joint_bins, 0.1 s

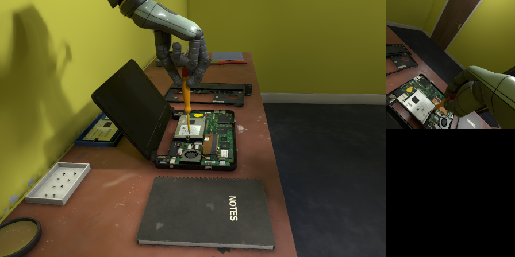R joints -76 46 27 -15 -110 155, 272 478 167, -1 -7 -100, 17 -98 7, 4, tips 21 44 148, 31 66 150, 8 69 150, -14 52 67. Torso joints 818. Camera -289 379 359, 86 13 -49, 13 -99 -4

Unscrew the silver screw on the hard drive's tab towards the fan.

128 128 128 128 128 128 0 128 128 128 128 128 128 128 128 128 128 128 128 128
